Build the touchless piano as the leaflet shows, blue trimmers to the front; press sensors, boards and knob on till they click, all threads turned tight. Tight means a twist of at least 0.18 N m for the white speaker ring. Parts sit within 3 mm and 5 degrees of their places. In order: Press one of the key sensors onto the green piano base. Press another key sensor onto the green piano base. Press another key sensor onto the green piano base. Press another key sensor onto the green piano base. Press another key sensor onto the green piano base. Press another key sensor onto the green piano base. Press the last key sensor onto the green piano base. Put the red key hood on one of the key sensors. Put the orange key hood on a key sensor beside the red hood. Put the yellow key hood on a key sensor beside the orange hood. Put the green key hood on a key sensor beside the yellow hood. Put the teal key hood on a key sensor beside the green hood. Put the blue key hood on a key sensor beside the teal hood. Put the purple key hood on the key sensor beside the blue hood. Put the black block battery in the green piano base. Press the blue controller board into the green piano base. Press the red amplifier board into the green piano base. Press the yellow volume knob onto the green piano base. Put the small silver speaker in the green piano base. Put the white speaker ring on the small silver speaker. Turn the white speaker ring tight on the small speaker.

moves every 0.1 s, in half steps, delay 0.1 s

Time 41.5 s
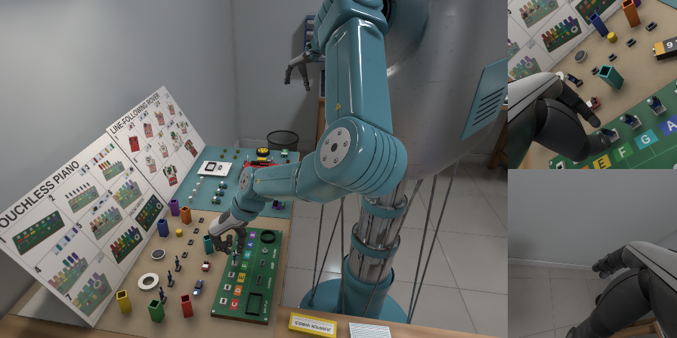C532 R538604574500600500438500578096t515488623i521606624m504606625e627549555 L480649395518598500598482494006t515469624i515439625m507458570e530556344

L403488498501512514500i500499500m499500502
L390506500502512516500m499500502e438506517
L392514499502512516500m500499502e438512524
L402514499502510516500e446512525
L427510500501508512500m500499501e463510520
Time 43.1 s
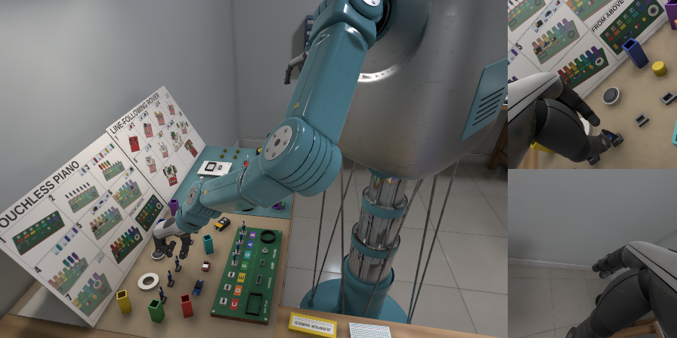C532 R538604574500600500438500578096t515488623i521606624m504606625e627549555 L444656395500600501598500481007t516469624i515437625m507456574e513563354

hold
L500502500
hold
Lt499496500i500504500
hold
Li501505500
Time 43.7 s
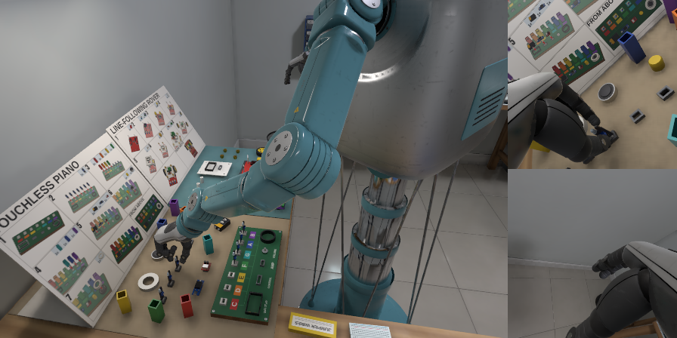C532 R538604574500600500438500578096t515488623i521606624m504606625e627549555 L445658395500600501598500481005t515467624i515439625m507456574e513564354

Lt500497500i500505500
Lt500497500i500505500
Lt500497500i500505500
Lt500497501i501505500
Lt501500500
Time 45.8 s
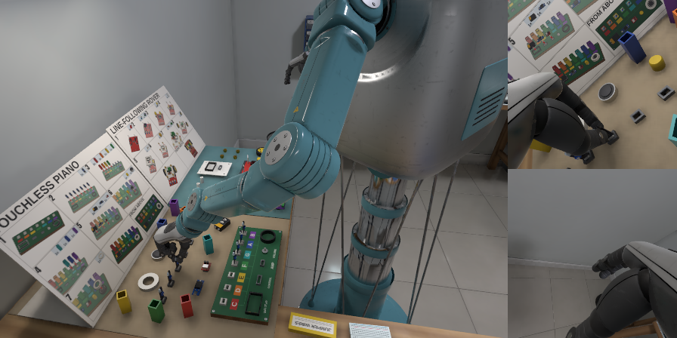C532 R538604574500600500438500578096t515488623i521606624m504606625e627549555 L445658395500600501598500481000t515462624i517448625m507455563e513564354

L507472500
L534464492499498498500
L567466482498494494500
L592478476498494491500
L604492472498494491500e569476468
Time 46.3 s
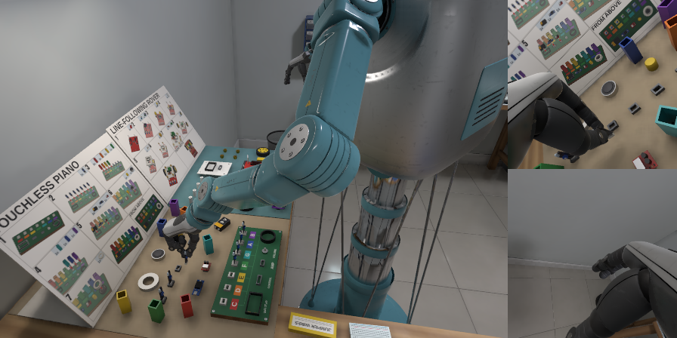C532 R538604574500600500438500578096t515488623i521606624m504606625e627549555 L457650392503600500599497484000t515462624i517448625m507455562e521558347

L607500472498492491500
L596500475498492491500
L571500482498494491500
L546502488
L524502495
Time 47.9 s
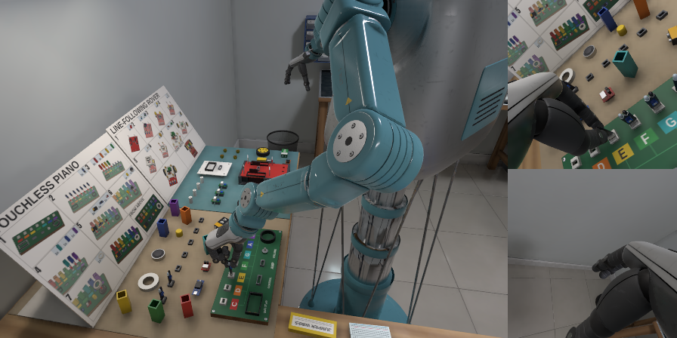C532 R538604574500600500438500578096t515488623i521606624m504606625e627549555 L479653386513599500599488488000t515461624i517448626m507455562e535555343

hold
L502510499t502490496i502510496
L503514498
L502516496
L504516495t501489497
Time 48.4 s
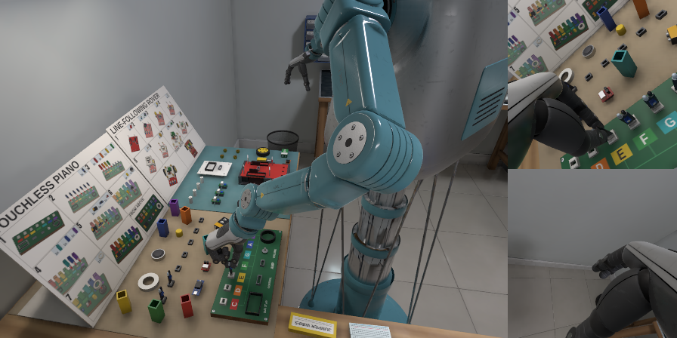C532 R538605574500600500438500578096t515488623i521606624m504606625e627549555 L479654386512599500599488488000t515462623i517449625m507455562e535555343

L504518495t501491498i501506498m500500501
L502514496
Lt501494498i500503499m500500502
Lm500501503
hold
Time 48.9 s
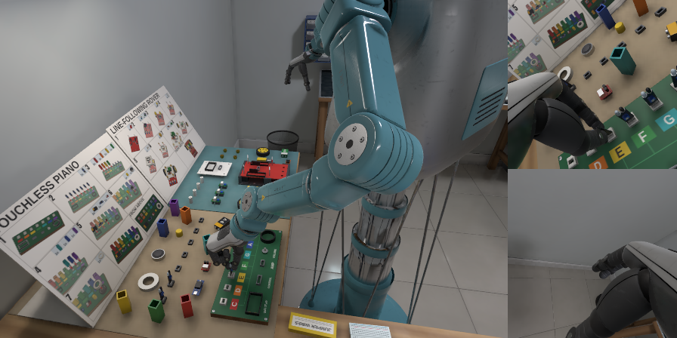C532 R538605574500600500438500578096t515488623i521606624m504606625e627549555 L479655386513599500599487488000t515463624i517449625m507455564e535556344

hold
L499504498m500500502
L496498501t501494499i500502499m500500501
L496498501t500498500i500501500
L497498500t500501500i501500500m500500499
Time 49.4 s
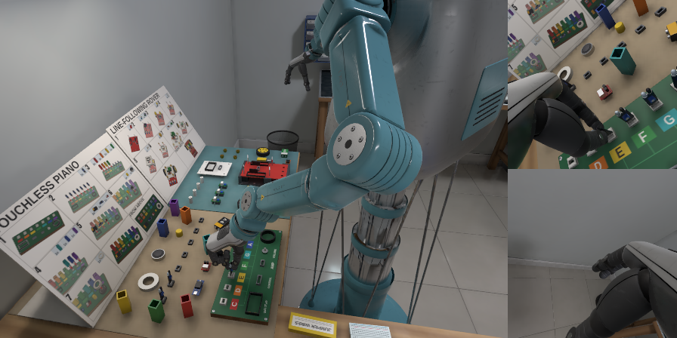C532 R538605574500600500438500578096t515488623i521606624m504606625e627550555 L479655386513599500598487488000t515463624i517448625m507456567e535556344

Lt500502500i500499500
L500498500t500503500i500498500
Lt500503500i499497500
L500496500t500506500i499493500m500500501
L500480500t501504500i499492500m500500502
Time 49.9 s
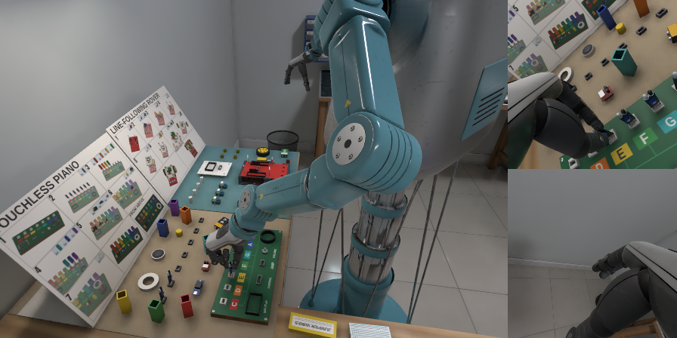C532 R538604574500600500438500578096t515488623i521606624m504606625e627549555 L479654386513599500598487488001t515467624i516445625m507456566e535555343

L493464500t500501500i499493500e488470487
L463462498500502503500m500500502e466468488
L428470494500504507500m500500502e448476494
L403490490500506510500m500500502e435494506
L391506492501506512500m500500502
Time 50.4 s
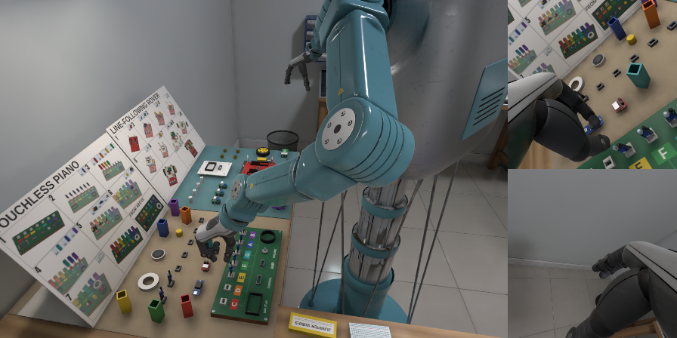C532 R538605574500600500438500578096t515488623i521606624m504606625e627550555 L469647385509600500599491486007t515469624i515438625m507456569e525550342

L390514490501506512500t501500500m499500502
L400514490501506512500m499500502
L425508494m500500502
L453506498501502504500m500500502
L479502498m500500502
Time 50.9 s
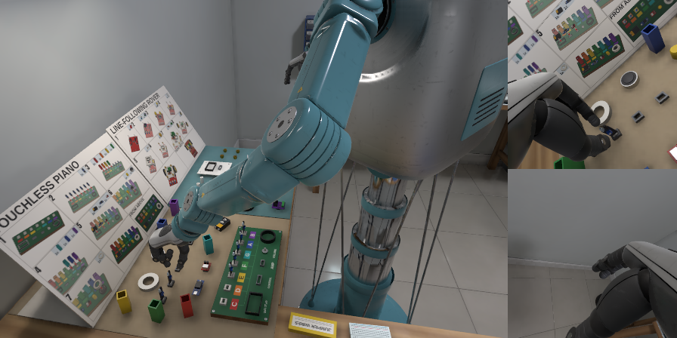C532 R538604574500600500438500578096t515488623i521606624m504606625e627550555 L444650383501600500598499482007t515469624i515437625m506456572e511553348

L493500498500500503500m500500502
hold
hold
hold
hold
L501500502
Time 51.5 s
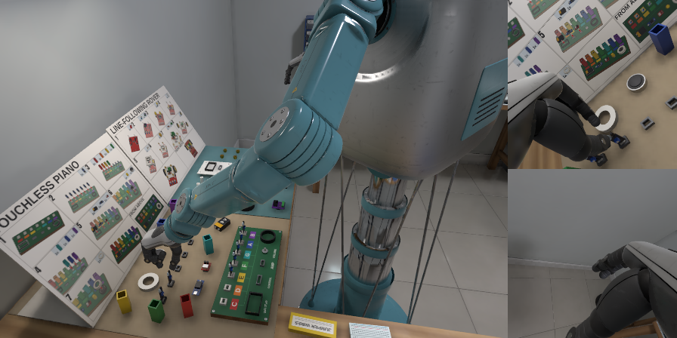C532 R538604574500600500438500578096t515488623i521606624m504606625e627550555 L442650383500600500598500482007t515469624i515437625m506456574e511553348

hold
L501500502
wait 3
L500508500
L500518500
L501528502
L500534500
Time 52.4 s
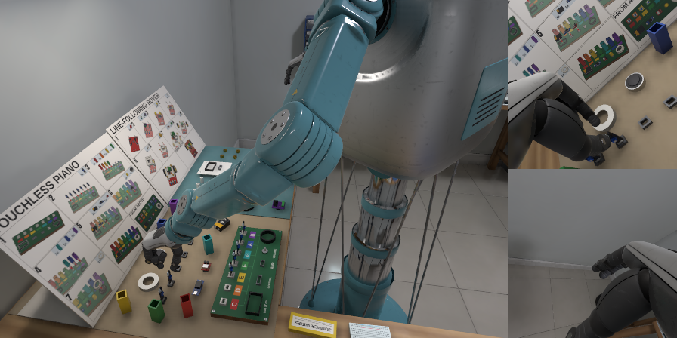C532 R538604574500600500438500578096t515488623i521606624m504606625e627550555 L442652383500600500598500482007t515469624i515437625m506456574e511556349

L500530500
L500520500500502500500
L500510500
L500504500500500500500
hold
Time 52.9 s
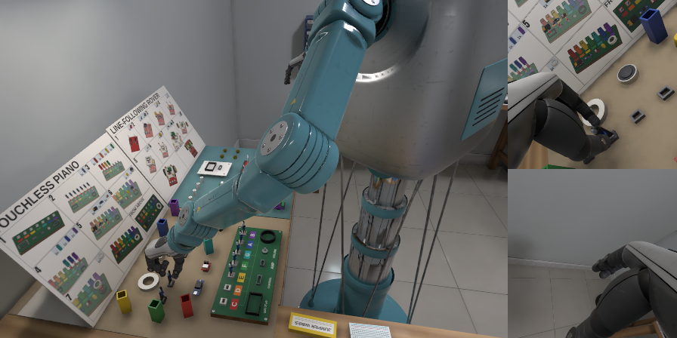C532 R538604574500600500438500578096t515488623i521606624m504606625e627550555 L442658383500600500598500481007t515469624i515437625m506456574e511560352

Lt500498500i500503500
Lt500496500i501505500
hold
Lt500496500i501505500
Lt499496500i500505500
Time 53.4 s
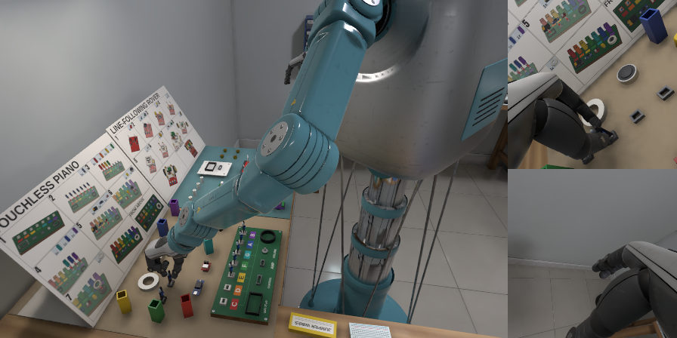C532 R538604574500600500438500578096t515488623i521606624m504606625e627550555 L442658383500600500598500481001t516465624i516442625m506456574e511560352

Li500505500
Lt500496500i501505500
Lt501497499i501503499
L500500500t501493498i501506497m500500497
Lt501491497i501508496
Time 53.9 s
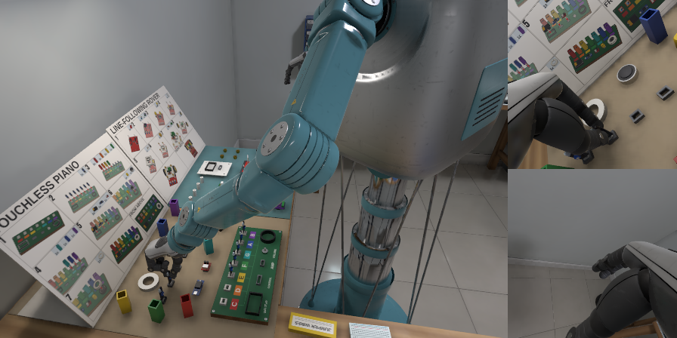C532 R538604574500600500438500578096t515488623i521606624m504606625e627550555 L443658383500600500598500481000t515463625i517447626m506456574e511560352

Lt501490496i501505497m500500497
Lt501491497i501503498m500500497
Li500503498m500500497
Li500502498m500500497
hold
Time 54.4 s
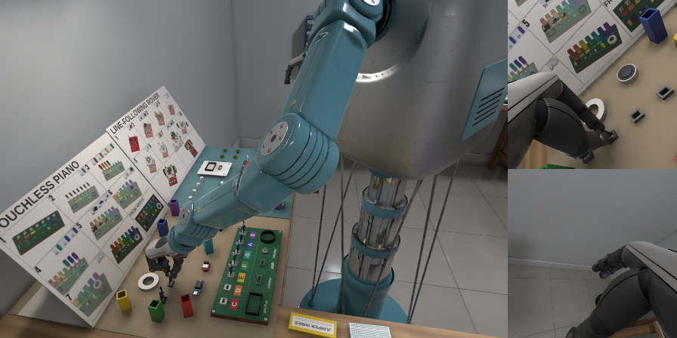C532 R538604574500600500438500578096t515488623i521606624m504606625e627550555 L443658383500600500598500481000t515464624i517450625m506456568e511560352

L500498500t501493498i500500499m500500497
L500486500t501495499i500498500m500500497
L507474500i500498499m500500499
L537470492499498496500t501494498m500500501
L572476486500494493500i500500499
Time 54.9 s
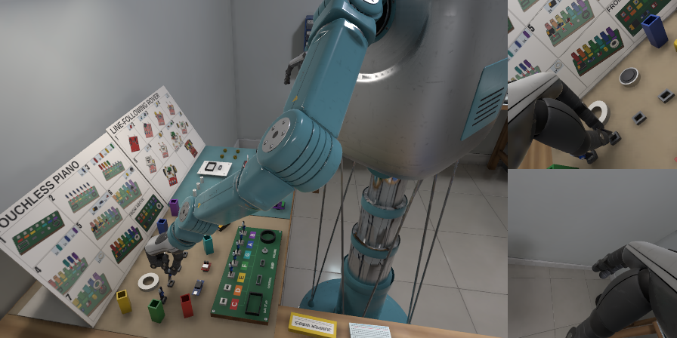C532 R538605574500600500438500578096t515488623i521606624m504606625e627550555 L446654383501600500598499481000t516463624i517447625m506456566e513556348

L597482482498492491500i500502499e568474464
L607488480498492491500t500497499i501504499e577478470
L606492481498494491500t500496499i501506498e575480476
L594494482498494491500t500495499i501506498m500499499e570482483
L570496487t501494498i501507498m500499498e553488490
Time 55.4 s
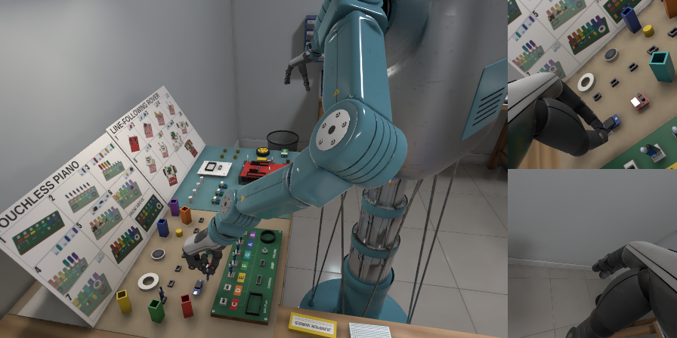C532 R538604574500600500438500578096t515488623i521606624m504606625e627549555 L472650378509600499599491488000t516462624i517446625m506456567e532550341

L544498492499496496500t501493498m500500497e540496497
L520500497m500500497
Lt500493498i501508497
hold
hold
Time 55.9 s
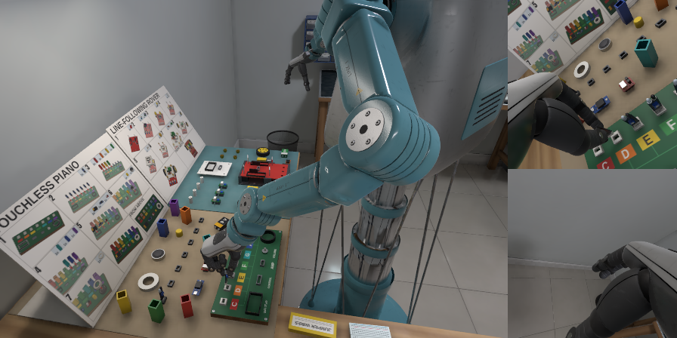C532 R538605574500600500438500578096t515488623i521606624m504606625e627549555 L478650377511599499599489490000t515461624i516447625m506455563e538550341

L498502501498506491500e483496498
L497504502496512485500e469494498
L497510502496510488500
L498516501
L502520499
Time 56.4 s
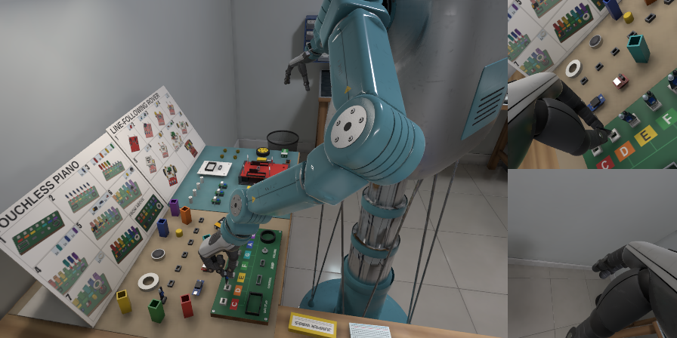C532 R538604574500600500438500578096t515488623i521606624m504606625e627549555 L478652377518598496597481484000t515462624i516447625m506455563e533550341

L502516499
L500510500
hold
hold
hold
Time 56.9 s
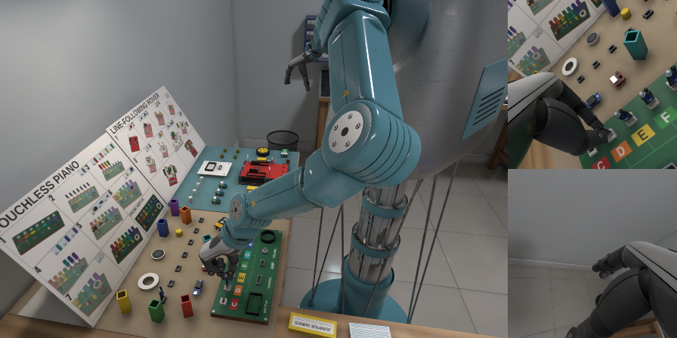C532 R538605574500600500438500578096t515488623i521606624m504606625e627549555 L478654377518598496597482484000t515462624i517448625m506455563e533551342

L502508496t502490497i502508497
L502512496t502489496i502509496
L502514496t502491497i501507497
L500516497t501495498i500503499m500500501
L502516496m500500502
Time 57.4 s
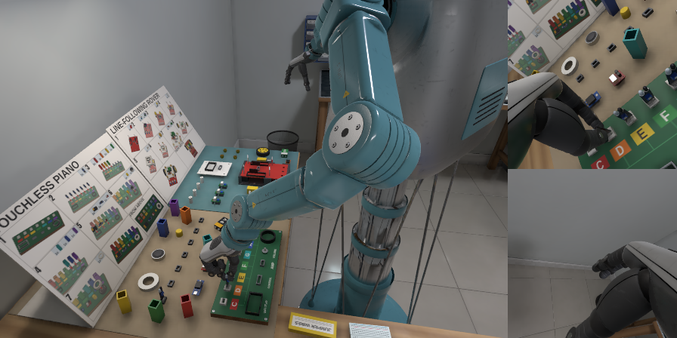C532 R538605574500600500438500578096t515488623i521606624m504606625e627549555 L478655377518598496597482484000t516462624i517448625m506455563e533552342

L500514497m500501503
hold
hold
Lm500500502
L500510497
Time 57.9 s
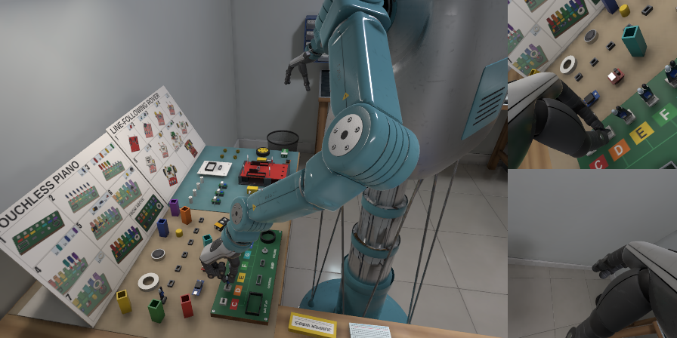C532 R538605574500600500438500578096t515488623i521606624m504606625e627549555 L478656377518598496597482484000t515464624i517448625m506456566e533553342

hold
L500504500
L496498501t501494498i500502499
L496498501t500498500i500501500
L498498501t500501500i500499500
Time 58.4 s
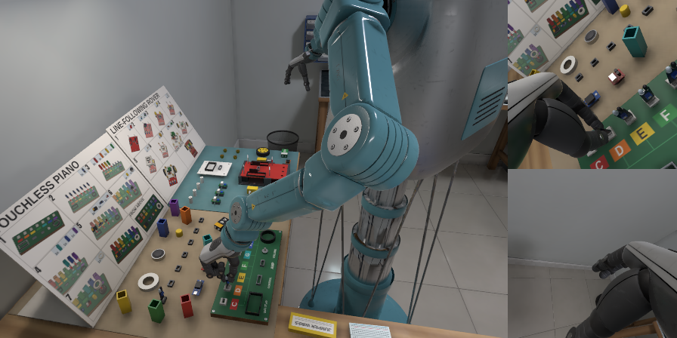C532 R538605574500600500438500578096t515488623i521606624m504606625e627549555 L478655377518598496597481484000t515463624i517447625m506456568e533552342

L500498500t500502500
L500498500t500503500i500498500
Lt500503500i500498500
L500496500t500505500i499493500m500500501
L500480500t500503500i499493500m500501503
L492462499i499494500m500500505e504476489
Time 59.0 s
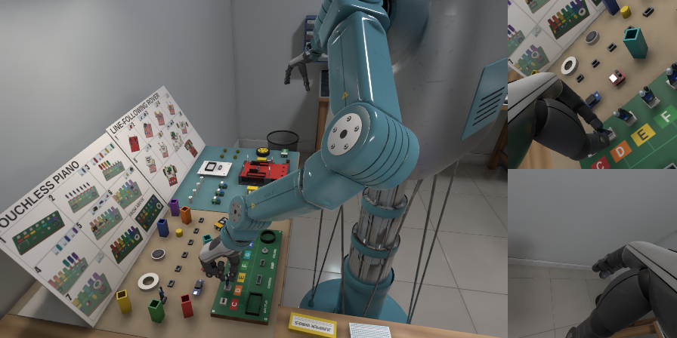C532 R538604574500600500438500578096t515488623i521606624m504606625e627549555 L478654377518598496597482484004t515468624i516442625m506456568e533551341

L461458494502500506500m500501503e491478492
L426466488503502510500m500500502e473490498
L400482483504502515500i499499500m500500502e459510508
L387498480505502516500e449518516
L387506480505502516500
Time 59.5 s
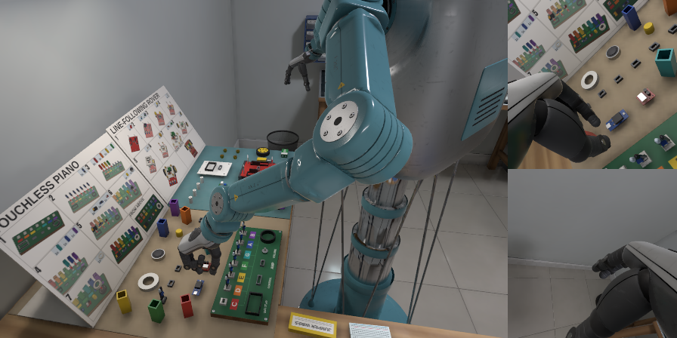C532 R538604574500600500438500578096t515488623i521606624m504606625e627549555 L461646374510599498598490483007t515469624i515438625m507457573e525550342

L397510482504502515500
L426514488501502512500
L458518494500502507500
L483512498
L496504498
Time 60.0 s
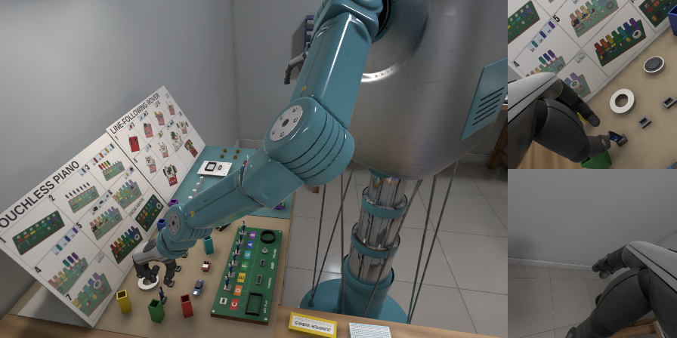C532 R538604574500600500438500578096t515488623i521606624m504606625e627549555 L440650371500600500598500481007t515469624i515438625m507457574e513553347

hold
hold
L501508502
L501518502
L501528502
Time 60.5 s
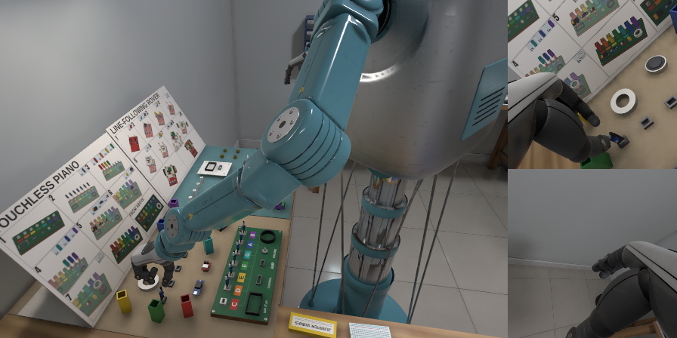C532 R538604574500600500438500578096t515488623i521606624m504606625e627549555 L440651371500600500598500481007t515469624i515438625m507457574e513554348

L501532502
L500528500
L500520500
L500512500
hold
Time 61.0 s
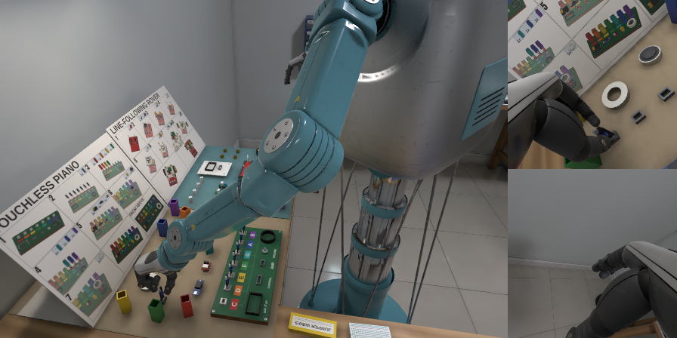C532 R538604574500600500438500578096t515488623i521606624m504606625e627549555 L441658371500600500598500481007t515469624i515438625m507457574e512559351

hold
Lt500498500i500501500
Lt500496500i500503500
hold
Lt500497500i500504500
Lt500497500i501504500
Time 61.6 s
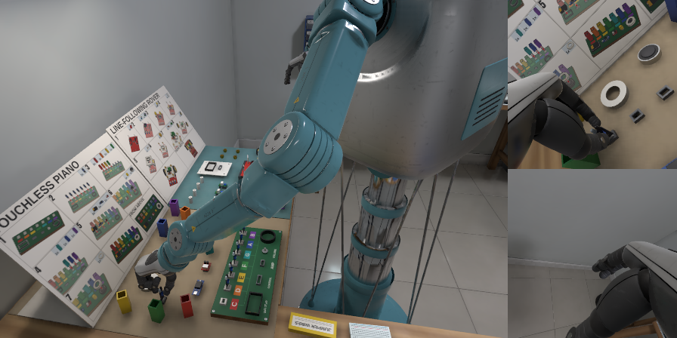C532 R538604574500600500438500578096t515488623i521606624m504606625e627549555 L440658371500600500598500481002t515466624i516441625m507457574e512559351

Lt500497500
Lt500497500i501504500
Lt500497500i500504500
Lt500497500i500504500
Lt499500500i500501500
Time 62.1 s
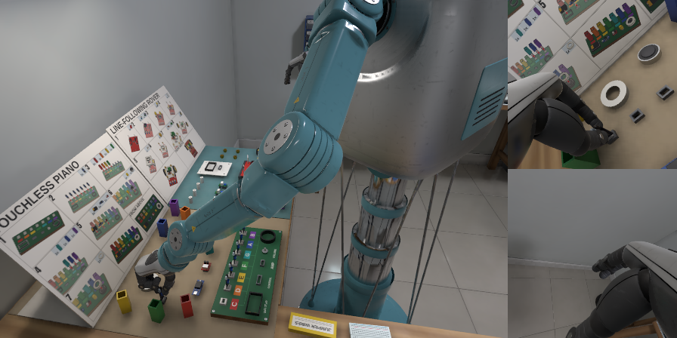C532 R538604574500600500438500578096t515488623i521606624m504606625e627549555 L440658371500600500598500481000t515463624i516445626m507457574e512559351

Lt500496498i500504498m500500499
Lt501492497i501507497m500500497
hold
Lm500500497
Li501506498m500500497
Lm500500497
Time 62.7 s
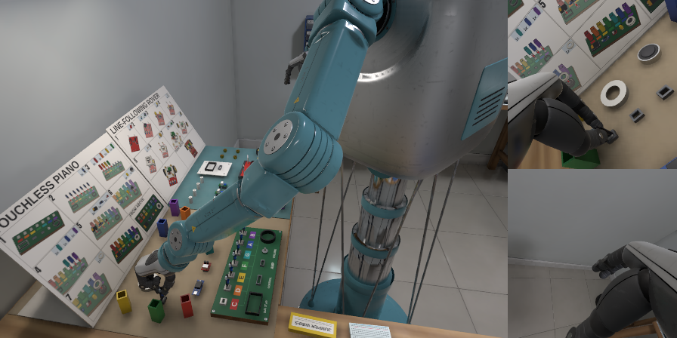C532 R538604574500600500438500578096t515488623i521606624m504606625e627549555 L441658371500600500598500481000t515461624i516447625m507457570e512559351

Lm500500497
L500498500
L500486500m500500497
L502470499
L512446499t501493498m500500497
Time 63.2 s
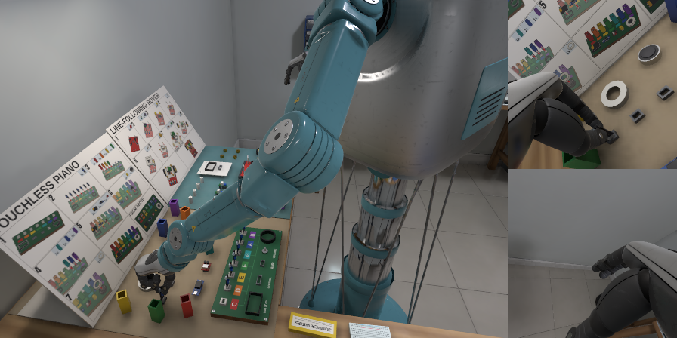C532 R538604574500600500438500578096t515488623i521606624m504606625e627549555 L440656371500600500598500481000t515461624i517447625m507456566e513557349

L530430497
L562440493499496496500
L590462490498494491500m500499499
L604484489497492490500e604498482
L606498488498492491500e619520498
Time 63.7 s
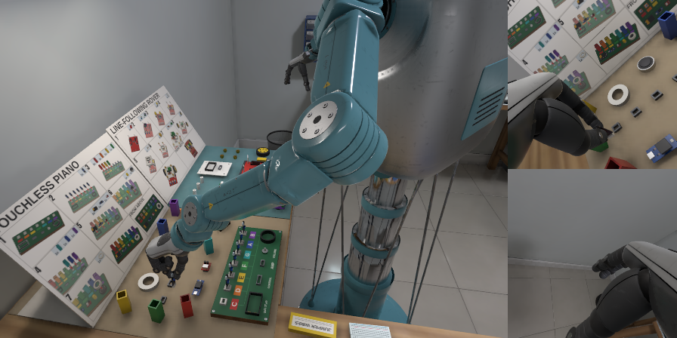C532 R538604574500600500438500578096t515488623i521606624m504606625e627549555 L455643369504600499599496484000t515461624i516447625m507456563e531549341

L599516488498492491500e615536516
L583530490498494491500e596542528
L552536496e560540530
L522532499500498497500
L506520501
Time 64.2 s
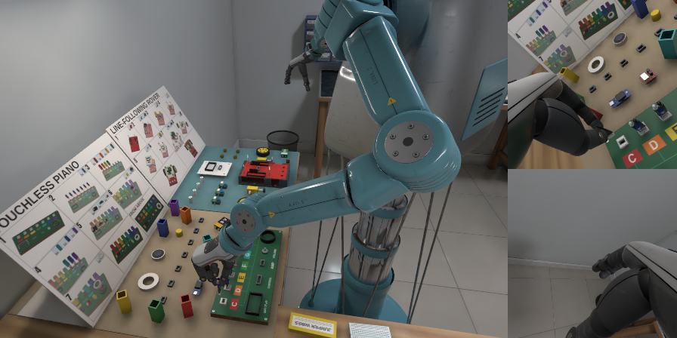C532 R538604574500600500438500578096t515488623i521606624m504606625e627549555 L476648367510600498599490489000t515461624i516447625m507455563e552558346

hold
hold
hold
L500502500499504498500
L498506501498508497500
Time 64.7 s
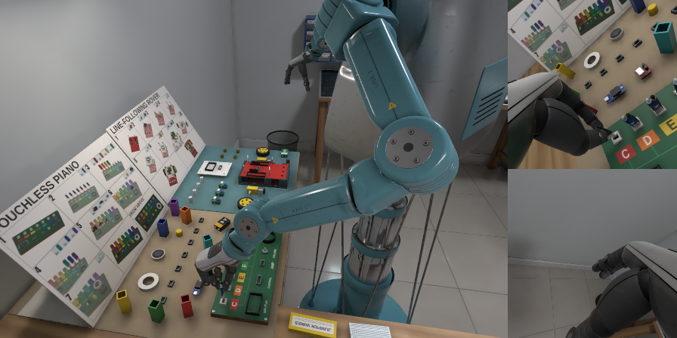C532 R538604574500600500438500578096t515488623i521606624m504606625e627549555 L476650367511599498599489489000t515461624i516447625m507455563e551558346

L498512501498506497500
L500516500
L502516499
L500514500
L502510499
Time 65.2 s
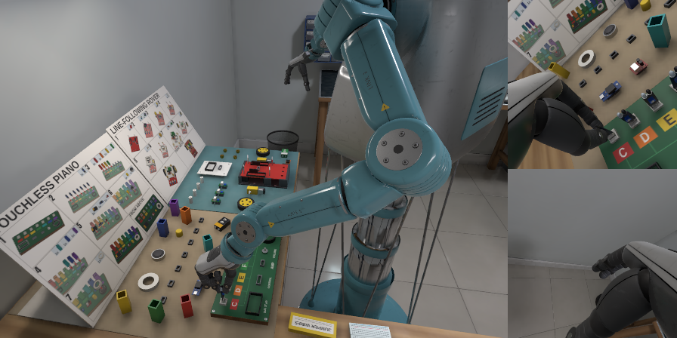C532 R538604574500600500438500578096t515488623i521606624m504606625e627549555 L476653367512599497598488486000t515461624i517447625m507455563e549559347

hold
hold
L503510498t501491497i502508497
L503512498t501490497i502509497
L503516498t501493498i501506498
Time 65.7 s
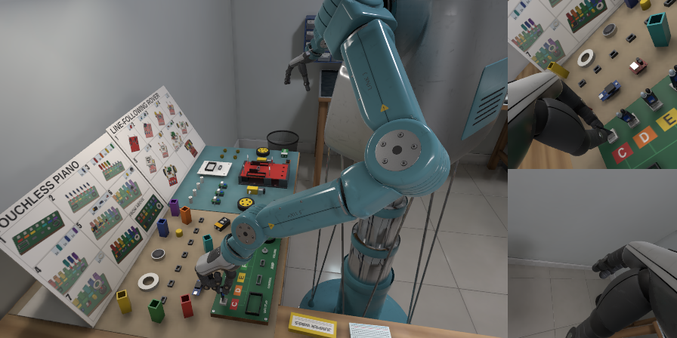C532 R538605574500600500438500578096t515488623i521606624m504606625e627549555 L476654367512599497598488486000t515461623i517447625m507455563e549560347

L503516498t501496499i500503499m500500501
L503518498m500500503
L500514497
L503512498
Lm500501502
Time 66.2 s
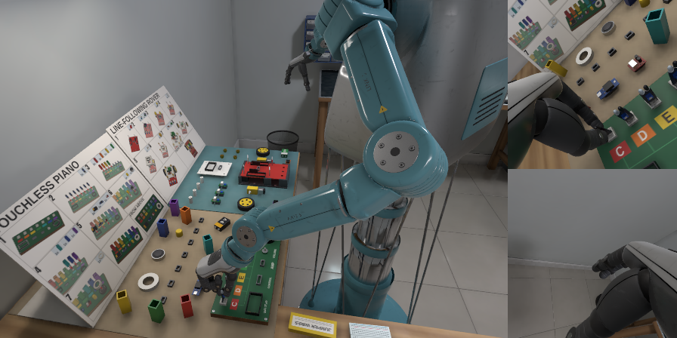C532 R538605574500600500438500578096t515488623i521606624m504606625e627549555 L476655367512599497598488486000t515462624i517447625m507455566e548560347

hold
hold
L500504500
L497498502t501495499i500502499
L496498501t500499500i500501500
L497498500t500501500i500499500
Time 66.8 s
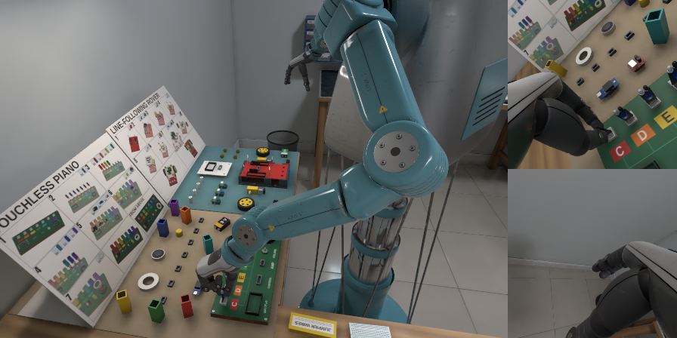C532 R538605574500600500438500578096t515488623i521606624m504606625e627549555 L476655367512599497598487486000t515462624i517447625m507456567e549560347

L500498500t500502500i500499500
L500498500t500502500i500498500
L500498500t500503500i500497500
L500496500t500505500i499494500m500500501
L500480500i499494500m500500502
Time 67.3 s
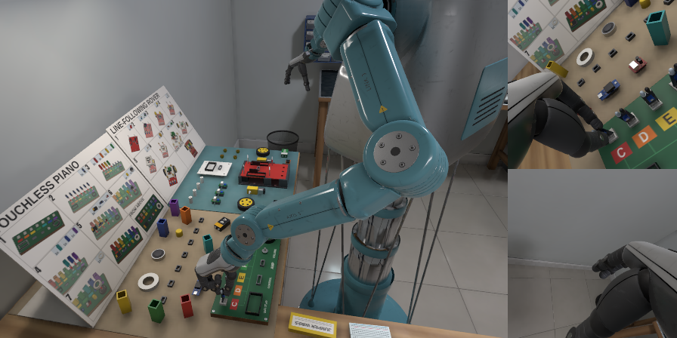C532 R538604574500600500438500578096t515488623i521606624m504606625e627549555 L476654367512599497598488486000t515466624i517444625m507456568e549560347

L497464500498498501500i499495500
L478454494501486504500m500500502
L452458489502470509500i499498500m500500502e519534526
L427486482500452513500m500500502e511584562
L419514478499444516500t500503500i499496500m499500502e492604583
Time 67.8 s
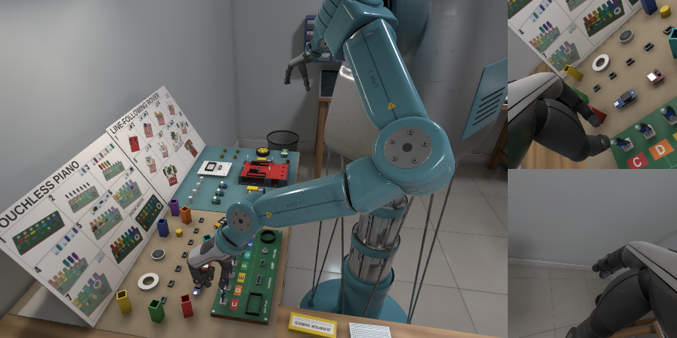C532 R538604574500600500438500578096t515488623i521606624m504606625e627549555 L469645366508600499600492501006t515469624i515438625m507456571e552566352

L434522482500454513500t500508500i500491500m499500502
L457518490499468508500m500500502
L479510496499484506500m500500502
hold
hold
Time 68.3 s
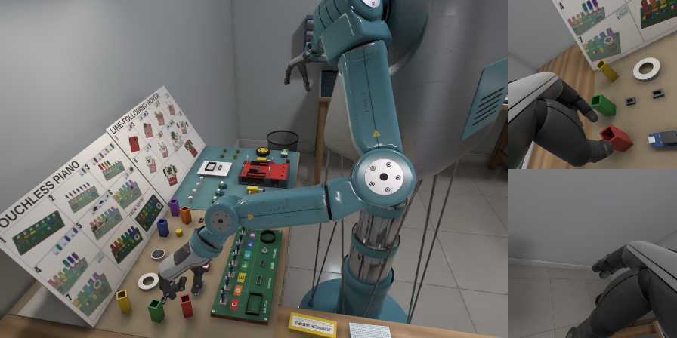C532 R538604574500600500438500578096t515488623i521606624m504606625e627549555 L456649363500600500595500531018t515476624i515429625m506457574e548578363

hold
L500508500
L498516501
L498526501
L498532501
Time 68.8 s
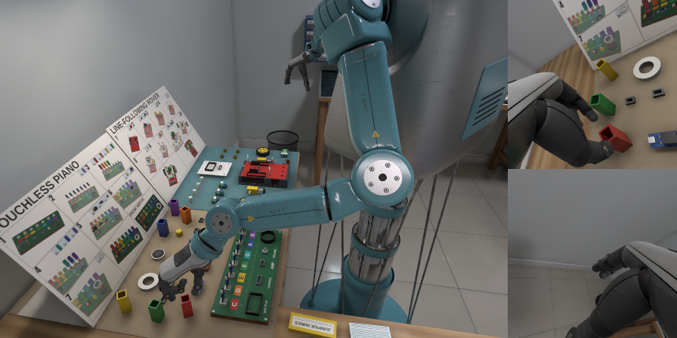C532 R538604574500600500438500578096t515488623i521606624m504606625e627549555 L456651363500600500595500531019t515477624i515429625m506456574e548579364

L500530500
L502522499
L500512500
hold
hold
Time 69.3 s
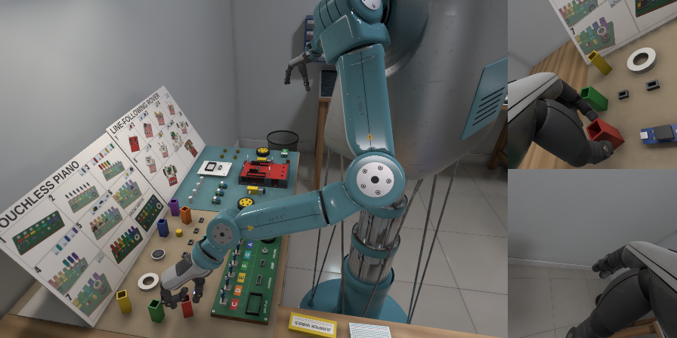C532 R538604574500600500438500578096t515488623i521606624m504606625e627549555 L456657363500600500595500531019t515477624i515429625m506456574e546581366

Lt500497500i499501500
Lt500495500i499503500
Li500503500
Lt500496500i500504500
Lt500497500i500504500
Lt500497500
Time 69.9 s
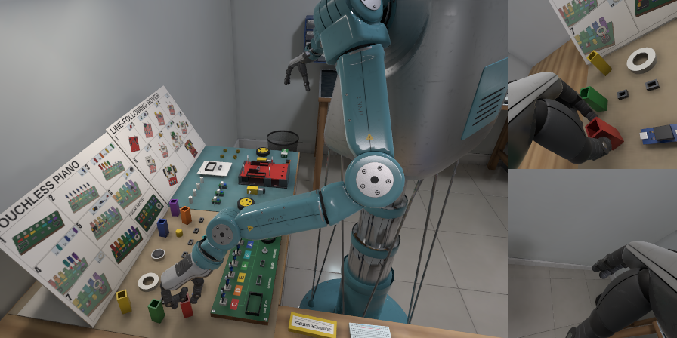C532 R538604574500600500438500578096t515488623i521606624m504606625e627549555 L456657363500600500595500531012t515471624i515432625m506457574e546581366

Lt500497500i500504500
Lt500497500i500504500
Lt500499500i500504500
Lt500497499i500502499
Lt501493498i501506498m500500497
